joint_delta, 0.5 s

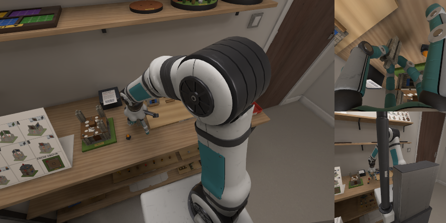R joints -22 11 123 -12 29 -61, 531 164 89, 31 2 -95, -5 100 0, 23, tips 0 -19 146, 89 -29 145, 11 16 146, -11 16 146, -94 -31 143. Torso joints 624. Base. Head -18 49. Camera 16 164 717, 62 -20 -76, -30 -95 0

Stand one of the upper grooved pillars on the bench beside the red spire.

R506532513479455517485t500511495i500500500m498493497r502491496l503501501 B500500500 E501500
